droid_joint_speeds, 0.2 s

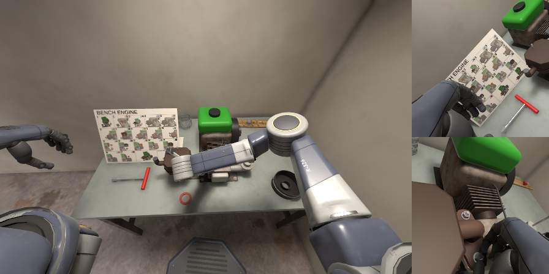R joints -8 85 -111 88 57 -94 139, 426 52 106, 3 6 -100, 82 -57 -1, 5, tips 17 32 106, 18 61 107, 6 43 71, -9 40 63, -21 39 57. L joints 97 68 -33 110 90 -113 -8, 296 437 362, 0 -1 -100, -99 17 0, 35, tips 15 -22 124, 21 -72 126, 4 -72 125, -13 -73 121, -28 -74 110. Torso joints 559. Base. Head 5 47. Camera 112 9 680, 68 5 -73, 8 -100 0

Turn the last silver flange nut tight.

[0.29, 0.20, -0.27, 0.46, -0.39, 0.65, -0.65, 0.96, 0.005, 0.000, 0.000, 0.000, 0.000, 0.005, 0.000, 0.000, -0.005, -0.005, -0.005, -0.001, 0.000, 0.000, -0.005, 0.00, 0.00, 0.00, -0.02, 0.00, 0.00, -0.02, 0.63, 0.000, 0.000, 0.000, 0.000, 0.000, 0.000, 0.000, 0.000, 0.000, 0.000, 0.000, 0.000, 0.000, 0.000, 0.000, -0.001, 0.000, 0.000, 0.00, 0.00, 0.00]
